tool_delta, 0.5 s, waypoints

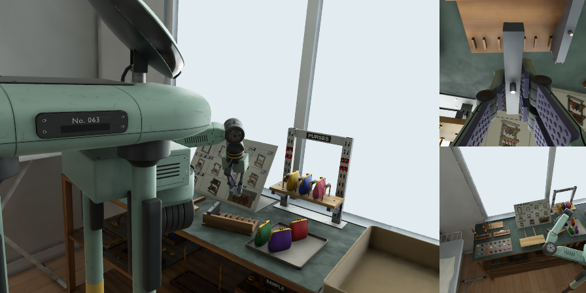R 89 432 1182, 12 94 32, -93 0 37, 13. Base. Camera 1354, 1 23 97, 100 -6 0

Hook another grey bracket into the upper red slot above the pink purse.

R430344411506500517487 B500500500
